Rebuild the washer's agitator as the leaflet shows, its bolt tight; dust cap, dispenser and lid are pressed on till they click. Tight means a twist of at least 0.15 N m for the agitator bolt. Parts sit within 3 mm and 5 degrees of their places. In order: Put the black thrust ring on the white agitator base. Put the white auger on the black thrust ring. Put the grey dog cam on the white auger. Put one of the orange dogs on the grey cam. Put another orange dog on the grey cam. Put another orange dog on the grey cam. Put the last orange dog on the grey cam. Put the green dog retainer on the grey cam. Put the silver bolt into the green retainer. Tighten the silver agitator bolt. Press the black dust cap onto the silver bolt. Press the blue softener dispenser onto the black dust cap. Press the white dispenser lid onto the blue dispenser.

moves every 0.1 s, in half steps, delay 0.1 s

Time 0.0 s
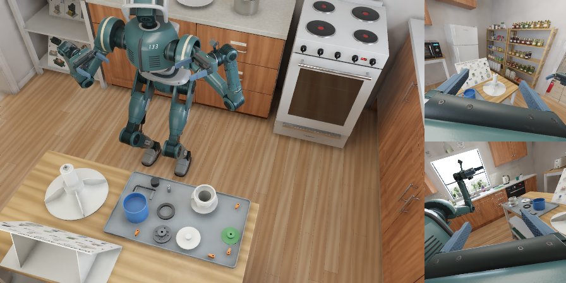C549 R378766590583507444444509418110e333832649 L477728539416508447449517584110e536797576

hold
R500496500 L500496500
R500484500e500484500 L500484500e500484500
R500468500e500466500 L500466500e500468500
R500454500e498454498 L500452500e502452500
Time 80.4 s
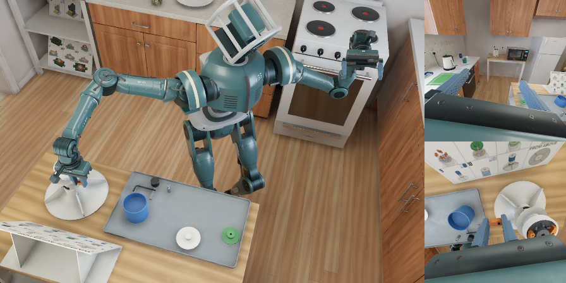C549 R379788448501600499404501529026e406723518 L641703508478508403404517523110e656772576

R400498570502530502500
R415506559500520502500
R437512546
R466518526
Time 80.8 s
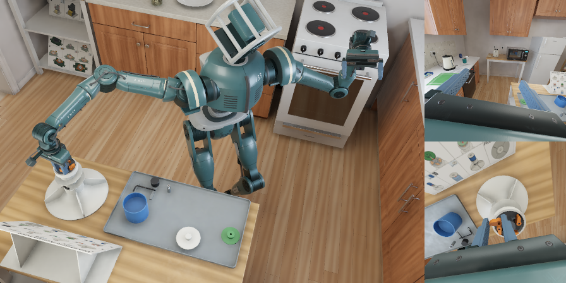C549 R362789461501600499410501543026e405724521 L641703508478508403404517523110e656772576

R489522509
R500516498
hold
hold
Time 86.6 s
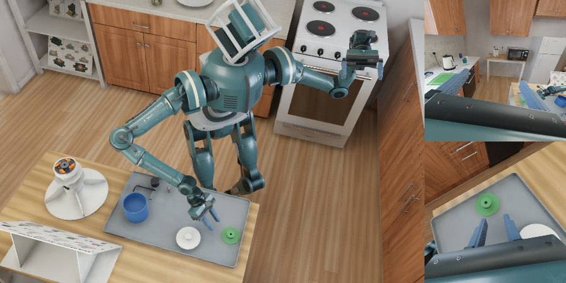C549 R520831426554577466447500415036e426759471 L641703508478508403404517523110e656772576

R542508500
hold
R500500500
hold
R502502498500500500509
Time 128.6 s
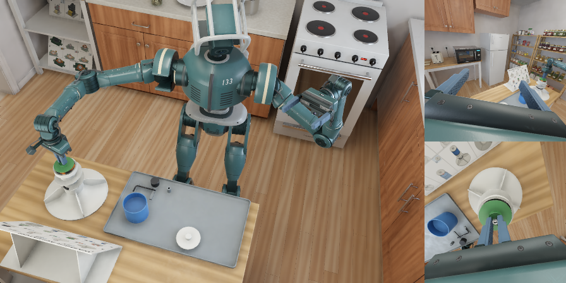C549 R362788470501600499428501569011e379747543 L573703454424508435437517576110e626772500

R502498502502624500500
R502498502502624502500
R502498502502622502500
R502498500500624500500
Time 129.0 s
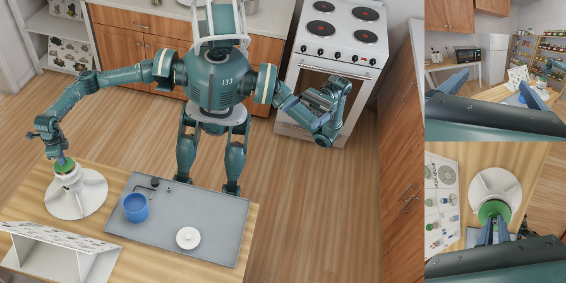C549 R362788471500600500509500600011e379748543 L573703454424508435437517576110e626772500

R502498500500624500500
R502498500500624500500e500498502
R502498500500622500500
R500498500500616500500
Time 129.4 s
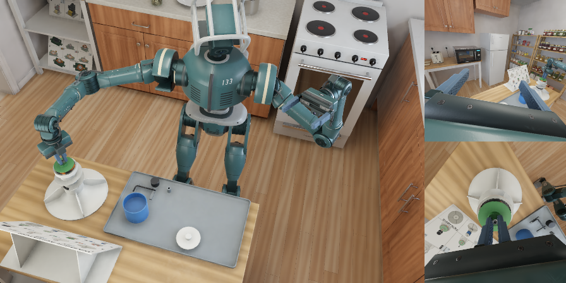C549 R362788471500600500583500556011e379748543 L573703454424508435437517576110e626772500

R500498500500574500500
R500498500500528500500
hold
hold
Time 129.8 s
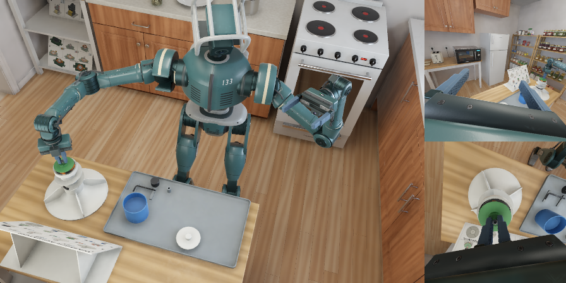C549 R362788471501600500597500526011e379748543 L573703454424508435437517576110e626772500

R500498500500500500500
hold
R500498500500474500511
R500498500500426500500
R500498500500390500500
R500500500500378500500
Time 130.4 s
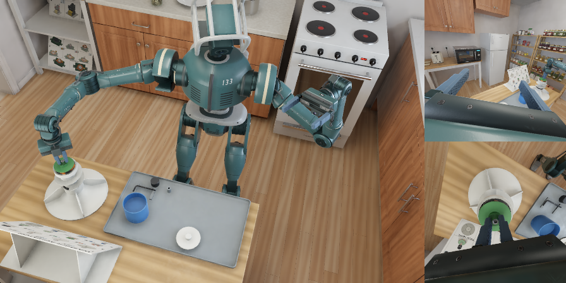C549 R362788471500600500582500557022e379748543 L573703454424508435437517576110e626772500

R500502500500376500500
R500500500500376498500
R500500500500376498500
R500500500500376500500e499494504
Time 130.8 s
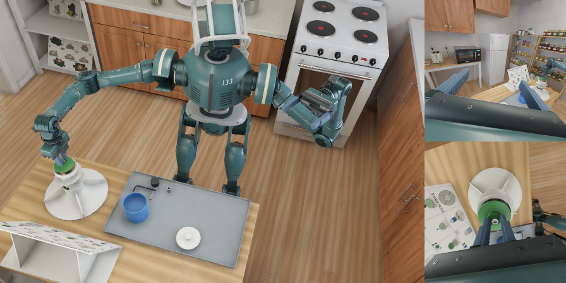C549 R362788471501600500507500600022e379748542 L573703454424508435437517576110e626772500

R500502500500376500500
R500500500500376500500
R500500500500376498500
R500500500500376500500
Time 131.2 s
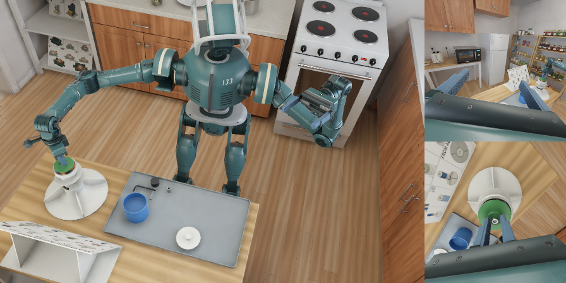C549 R362788471500600500427500568022e379747543 L573703454424508435437517576110e626772500

R500500500498378500500
R500500500498376498500
R500500500500376498500
R500500500500376500500
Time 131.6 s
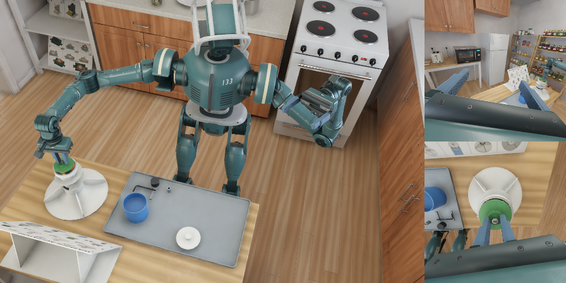C549 R362788471501600499401501485022e379747543 L573703454424508435437517576110e626772500

R500500500500376500500
R500500500500376500500
R500500500500376500500e498490500
R500500500500376498500
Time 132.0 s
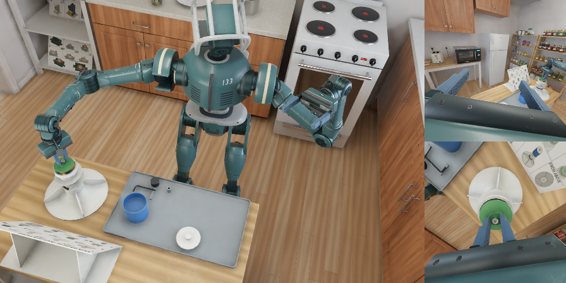C549 R362788471500600500450500414022e379746543 L573703454424508435437517576110e626772500

R500498500500376498500
R500500500500376500500
R500500500500376500500
R500500500500376500500
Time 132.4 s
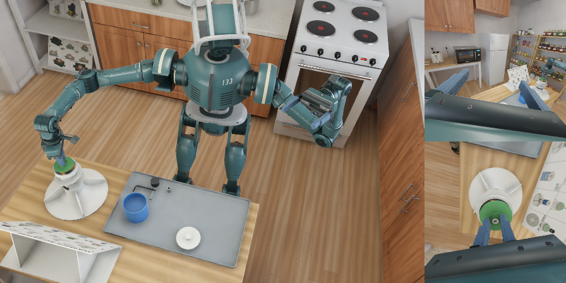C549 R362788471500600500536500407022e379746543 L573703454424508435437517576110e626772500

R500500500500404498500
R500500500500452500500
R500500500500486500500
hold
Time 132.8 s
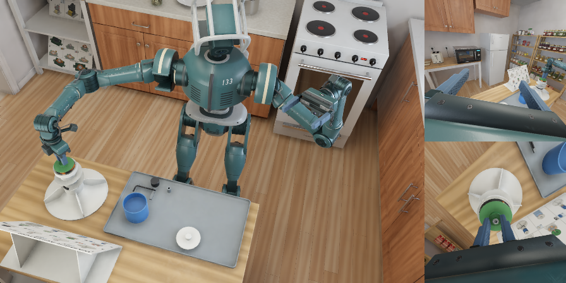C549 R362788471500600500580500440022e379746543 L573703454424508435437517576110e626772500

hold
R500500500500552500478
R500500500500600500500
R500500500500622500500
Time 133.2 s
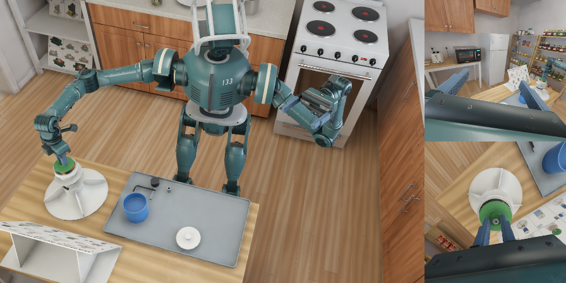C549 R362788471500600500563499423017e379746543 L573703454424508435437517576110e626772500

R500500500500624502500
R500500500500624502500
R500500500500624500500
R500500500500624500500e500496502
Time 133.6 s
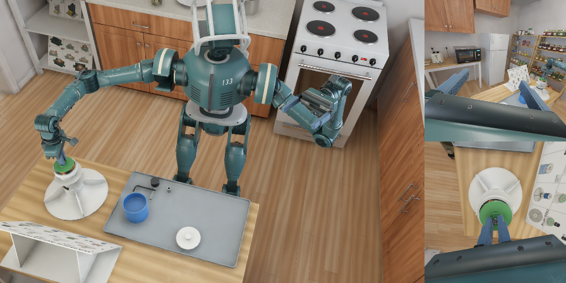C549 R362788471500600499480499402012e379747543 L573703454424508435437517576110e626772500

R500500500500624500500
R500500502500624500500
R500500502500624500500
R500500502502622500500
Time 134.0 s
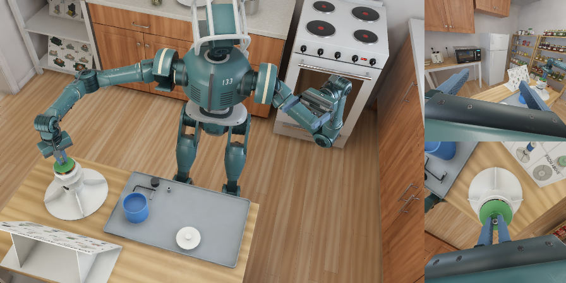C549 R362788471501600499411500455012e379746543 L573703454424508435437517576110e626772500

R500500502502624500500
R500500502502624500500
R500500502500624502500
R500500502500624502500
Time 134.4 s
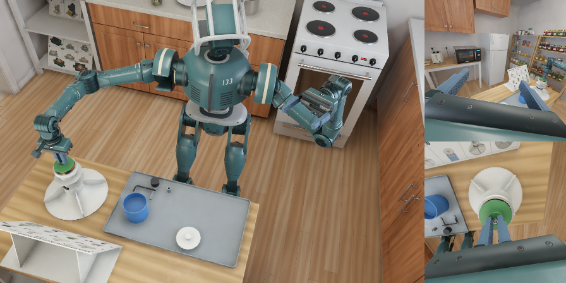C549 R362788471501600499409501541012e379747543 L573703454424508435437517576110e626772500

R500500502502624500500
R502500502502622500500e500498500
R502500500502622500500
R502500500500624500500
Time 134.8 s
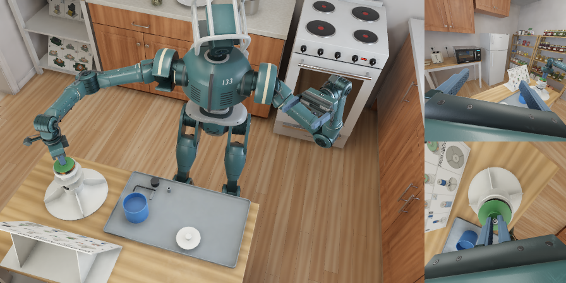C549 R362788471500600499475501597012e379747543 L573703454424508435437517576110e626772500

R502500500500624500500
R502500500500624500500
R502500500502624500500
R502498500502624500500
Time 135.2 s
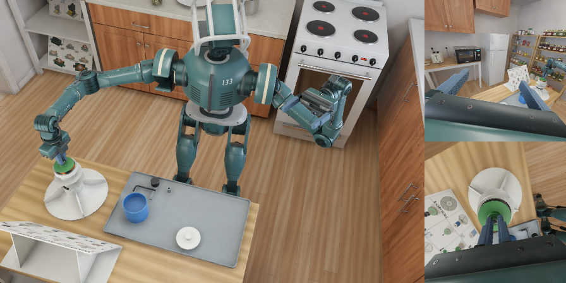C549 R362788471500600499560500580012e379748543 L573703454424508435437517576110e626772500

R500498500500616500500e500496502
R500498500500574500500
R500500500500478500500
hold
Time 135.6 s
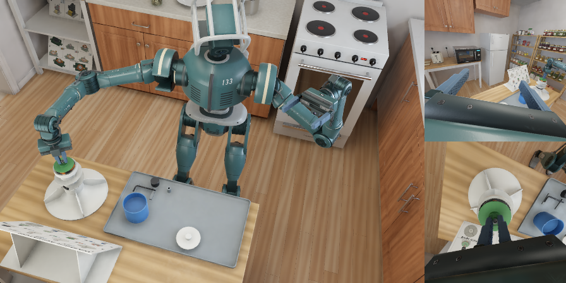C549 R362788471500600500596500529012e379747542 L573703454424508435437517576110e626772500

hold
hold
hold
R500500500500452500511
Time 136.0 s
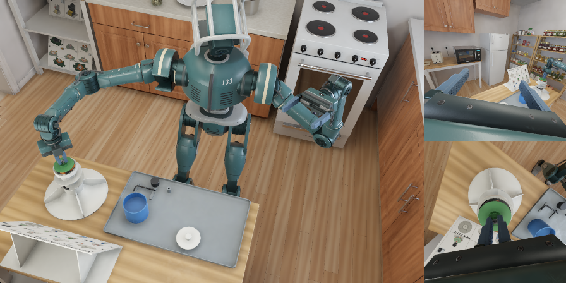C549 R362788471500600500588500547012e379747542 L573703454424508435437517576110e626772500

R500500500500404500500
R500500500500382500500
R500500502500382498500
R500500502500382498500
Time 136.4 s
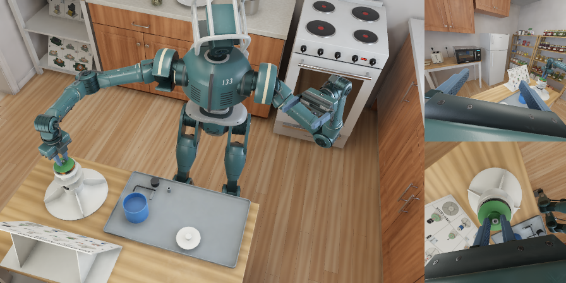C549 R362788471500600500532500595023e379747543 L573703454424508435437517576110e626772500

R500500500500380500500
R500500500500380500500
R500500500500380500500
R500500500500382498500
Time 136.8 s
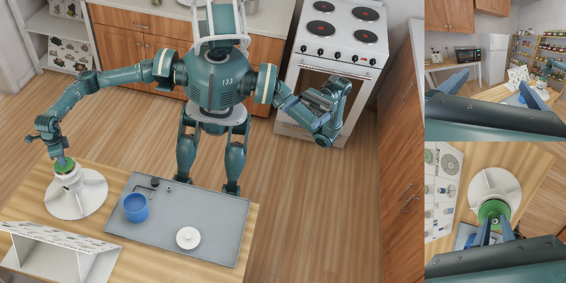C549 R362788471500600500448500586023e379747543 L573703454424508435437517576110e626772500

R500500500500380498500
R500500498500380498500
R500500500500380500500
R500500500498382500500
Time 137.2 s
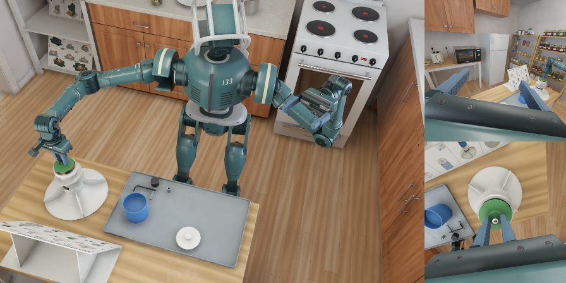C549 R362788471500600500401500516023e379747542 L573703454424508435437517576110e626772500

R500500500500380498500
R500500500500380498500
R500500500500388498500
R500500500500428500500
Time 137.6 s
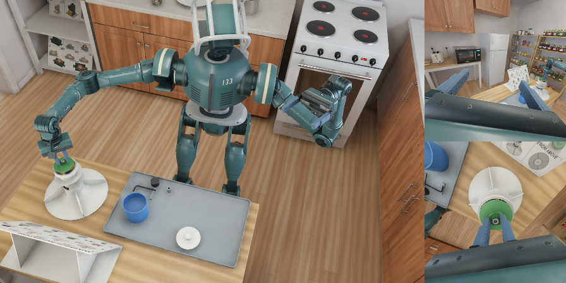C549 R362788471500600500422500437023e379747543 L573703454424508435437517576110e626772500

R500500500
R500498500500496500500
hold
R500500500
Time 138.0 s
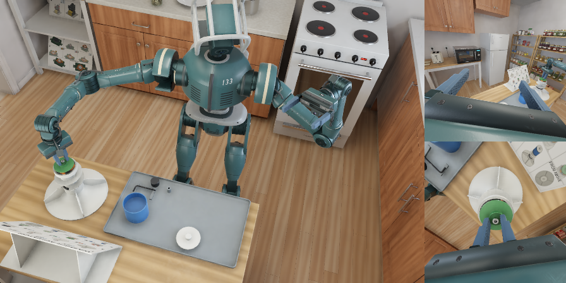C549 R362788471500600500431500428023e379747543 L573703454424508435437517576110e626772500

R500504500
R500506500
R500508500
R500508500
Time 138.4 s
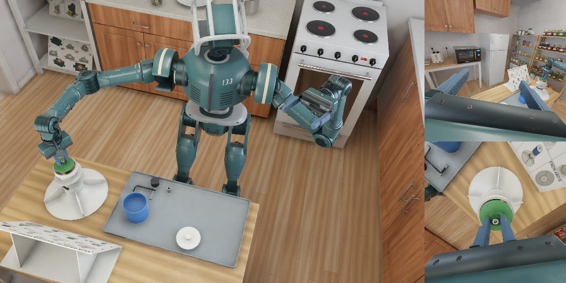C549 R362789471500600500431500428023e379747543 L573703454424508435437517576110e626772500

hold
hold
R500506500500500500477
hold
hold
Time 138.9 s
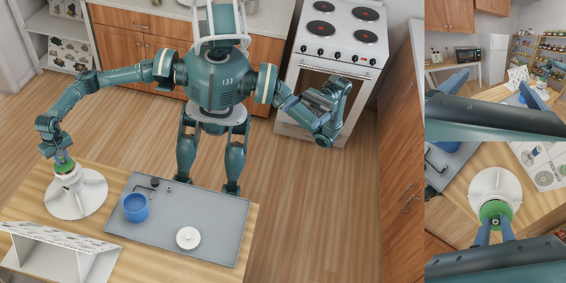C549 R362789471500600499431499428015e379747543 L573703454424508435437517576110e626772500

hold
hold
hold
R500506500502508500500
R500506500502546500500
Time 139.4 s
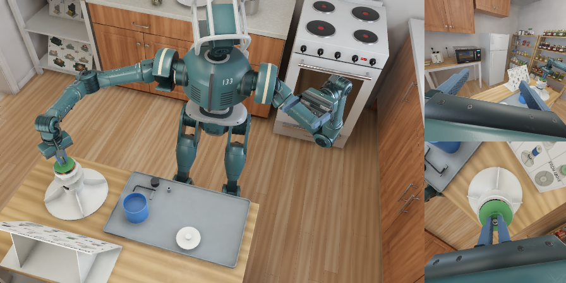C549 R362789471500600499430499428011e379747543 L573703454424508435437517576110e626772500

R500506500500588500500
R500506500500612500500
R500506502502614500500
R500500500500462500500
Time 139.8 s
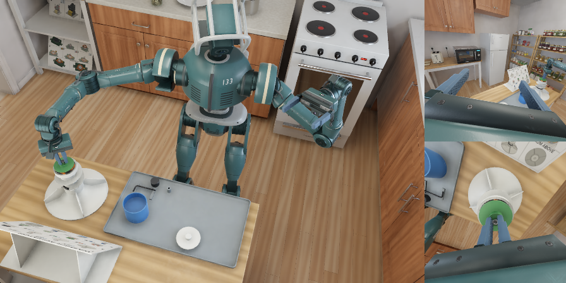C549 R362789471500600499402500481013e379748543 L573703454424508435437517576110e626772500

hold
hold
R500500500500486500500
hold
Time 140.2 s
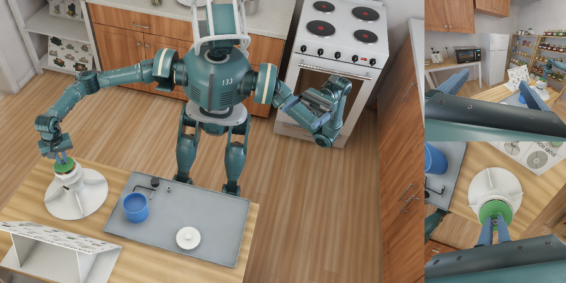C549 R362789471500600499410500456012e379748543 L573703454424508435437517576110e626772500

R500502500500518500500
R500506500500554500500
R500508500500586500500
R500510498500598500500
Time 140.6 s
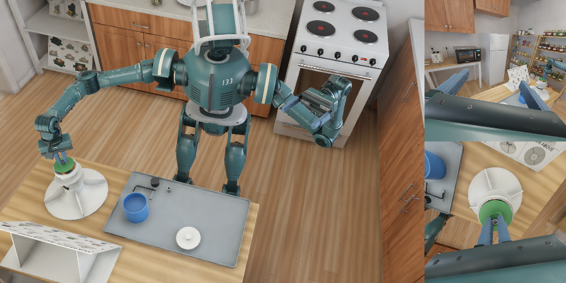C549 R362789471500600499402500478012e379748543 L573703454424508435437517576110e626772500

R500510500500588500500
R500510498500562500500
R500510498500542500500
R500510498500534500500
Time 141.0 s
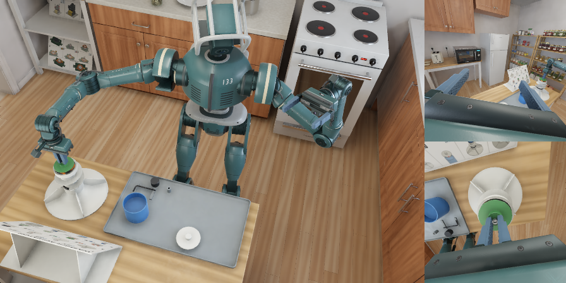C549 R362789471500600499405500531012e379749543 L573703454424508435437517576110e626772500

R500508498500534500500
R500508498500534500500
R500508498500546500500
R500508498500570500500
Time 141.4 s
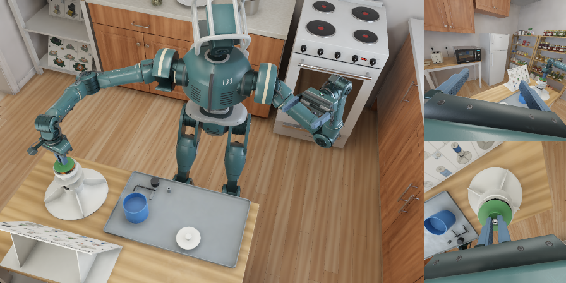C549 R362789471500600499415501553012e379749543 L573703454424508435437517576110e626772500

R500508498500590500500
R500508498500596500500
R500508498500588500500
R500510498500564500500
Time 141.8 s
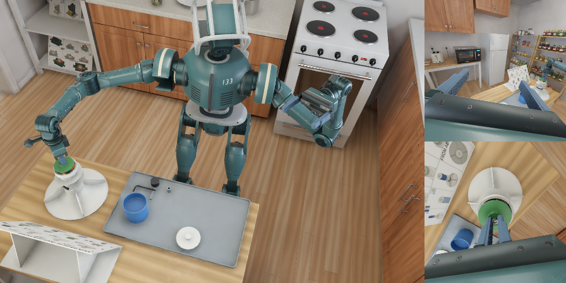C549 R362789471500600499461501592012e379749543 L573703454424508435437517576110e626772500

R500510498500542500500
R500510498500534500500
R500508498500532500500
R500508498500532500500
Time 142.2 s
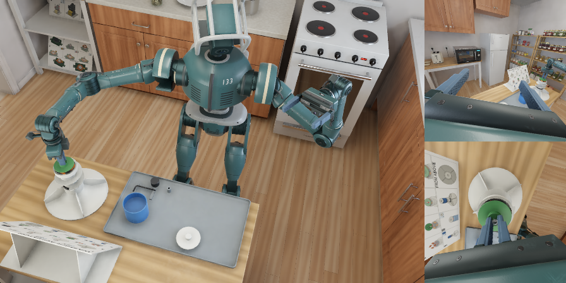C549 R362789471500600499491501600012e379750543 L573703454424508435437517576110e626772500

R500510498500546500500
R500508498500570500500
R502508498500572498500
R502508498500542498500
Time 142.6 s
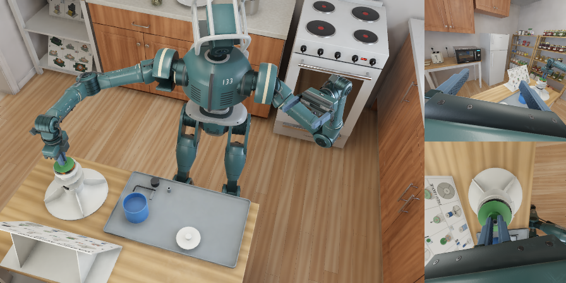C549 R362789471500600499529501596012e379750542 L573703454424508435437517576110e626772500

R500508498500514500500
hold
hold
R500502498
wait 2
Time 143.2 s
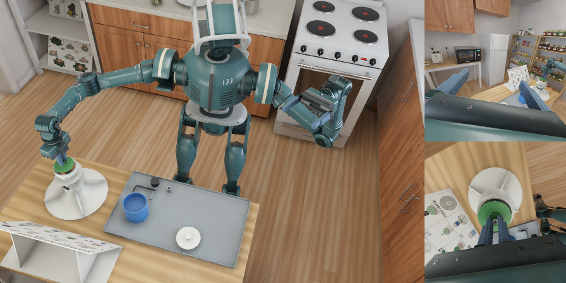C549 R362789471500600499540501592012e379750542 L573703454424508435437517576110e626772500

hold
R500502498500502500540
hold
hold
hold
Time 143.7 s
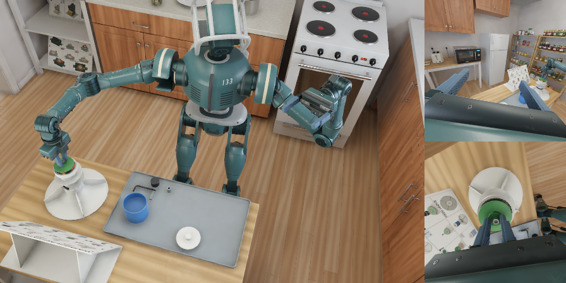C549 R362789470500600499541501591031e379750542 L573703454424508435437517576110e626772500

hold
hold
hold
hold
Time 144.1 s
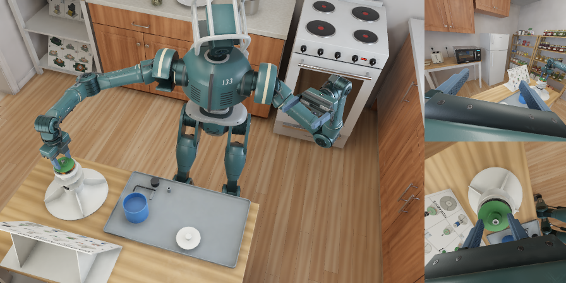C549 R362789471500600499541501591052e379750542 L573703454424508435437517576110e626772500

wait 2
R504486501
R510460499500498500500
R525458497501480504500
R545484496503450510500
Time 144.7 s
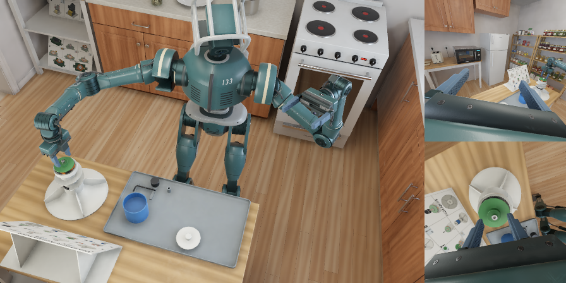C549 R364783471499600499536501593052e379749542 L573703454424508435437517576110e626772500

R569520497504426515500
R589546502502418516500
R604562506500420516500
R612568509498424514500
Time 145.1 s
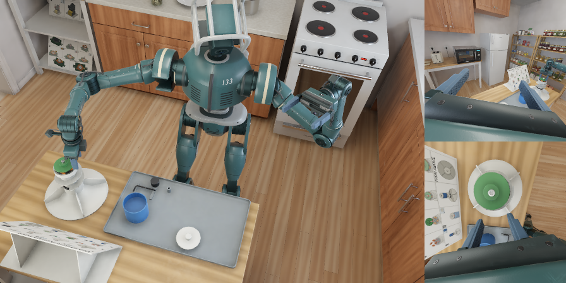C549 R382791471487599497481501598052e379751545 L573703454424508435437517576110e626772500

R616572511496430512500
R615574515493436509500
R616574521493438509500
R616572525493440507500
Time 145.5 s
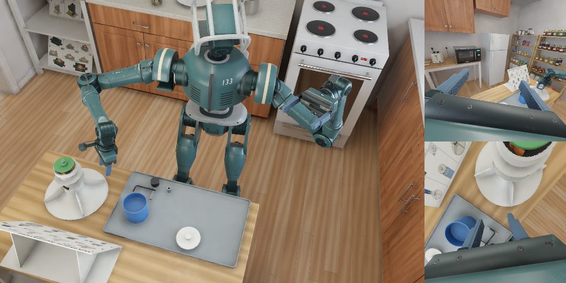C549 R405806474482597485437500578052e379756547 L573703454424508435437517576110e626772500

R617572528491440507500
R615570531489440505500e510530489
R615568533489438505500e512532483
R612566535487438504500
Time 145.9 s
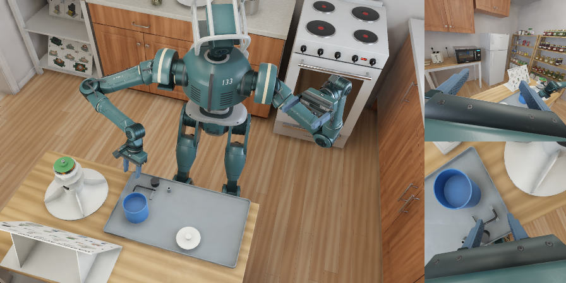C549 R430821480486595471410500543052e381762545 L573703454424508435437517576110e626772500

R600558533490450503500
R581548531494472501500
R552530521498490500500
R523514509
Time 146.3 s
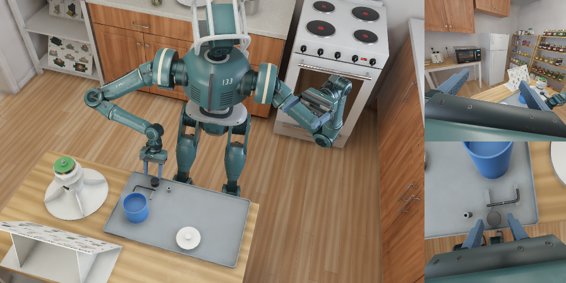C549 R447831486492593464402500520052e385772541 L573703454424508435437517576110e626772500

hold
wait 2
R500500500
R498508500
R496522497500498500500
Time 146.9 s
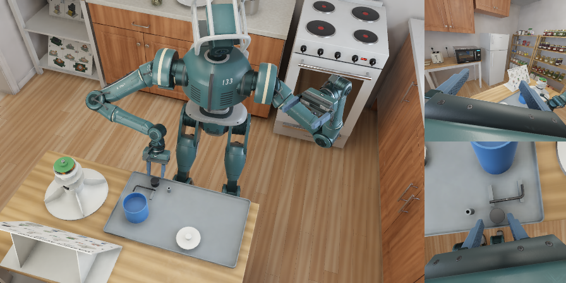C549 R448832486493593464402500520052e385772540 L573703454424508435437517576110e626772500

R495532495
R495534495
R497534494
R497532492500498498500
